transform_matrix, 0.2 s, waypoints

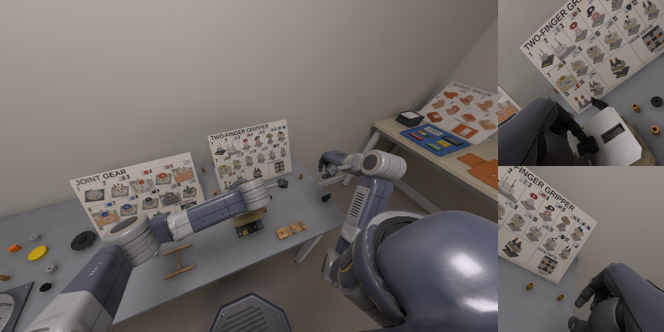R 411 -439 251, 17 -3 -99, 97 -17 17, 5, tips 15 33 124, 16 62 125, 6 44 74, -10 40 66, -22 39 60. L 442 -136 174, 0 0 -100, -100 -2 0, 9, tips 15 -29 124, 15 -61 126, 7 -45 63, -10 -43 56, -22 -42 51. Base. Head -20 46. Camera 110 -29 725, 65 -24 -72, -34 -94 0
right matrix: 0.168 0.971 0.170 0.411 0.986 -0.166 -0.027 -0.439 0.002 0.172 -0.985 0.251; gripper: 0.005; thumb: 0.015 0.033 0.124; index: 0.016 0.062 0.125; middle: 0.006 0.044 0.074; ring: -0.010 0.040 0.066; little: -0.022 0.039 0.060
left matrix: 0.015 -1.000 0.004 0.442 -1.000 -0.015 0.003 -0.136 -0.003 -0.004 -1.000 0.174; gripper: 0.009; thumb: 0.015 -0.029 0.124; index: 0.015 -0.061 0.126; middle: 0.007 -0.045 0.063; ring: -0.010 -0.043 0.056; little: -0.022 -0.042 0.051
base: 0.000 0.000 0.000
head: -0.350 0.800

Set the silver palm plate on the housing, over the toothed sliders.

right matrix: 0.168 0.971 0.171 0.410 0.986 -0.166 -0.027 -0.439 0.002 0.173 -0.985 0.251; index: 0.016 0.061 0.125; middle: 0.006 0.044 0.073; little: -0.021 0.039 0.060
left matrix: 0.015 -1.000 0.007 0.442 -1.000 -0.015 0.001 -0.137 -0.001 -0.007 -1.000 0.166; gripper: 0.000; thumb: 0.017 -0.044 0.119; index: 0.018 -0.047 0.121; ring: -0.011 -0.042 0.056; little: -0.021 -0.041 0.051
